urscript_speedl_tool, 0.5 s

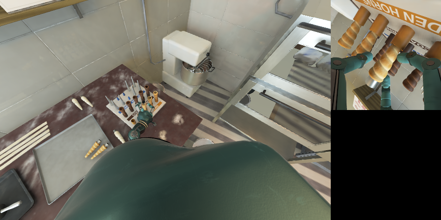R -153 659 414, -21 30 93, -96 10 -25, 53, tips 0 -37 152, 29 16 151, -30 18 152. Base. Camera 1534, 0 86 50, 100 0 0

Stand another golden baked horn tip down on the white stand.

speedl(in_tool([-0.048, -0.007, -0.083, -0.04, -0.04, 0.21]), a=5)
rq_move(177)
set_thumb([0.000, 0.013, 0.001])
set_index([-0.020, -0.012, 0.001])
set_middle([0.010, -0.007, 0.001])
set_base([0.001, 0.000, 0.002])
